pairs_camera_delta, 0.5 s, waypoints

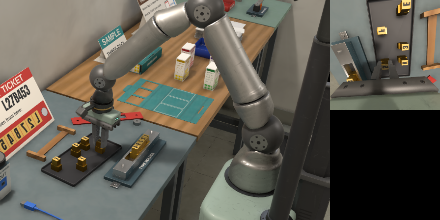R -200 98 1682, -10 86 50, -86 -33 39, 18. Camera 1006, 10 -86 -50

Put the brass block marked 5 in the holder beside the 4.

position x=+65 y=-23 z=-48 rotation rx=+0.0 ry=-0.2 rz=-0.1 grip=-18
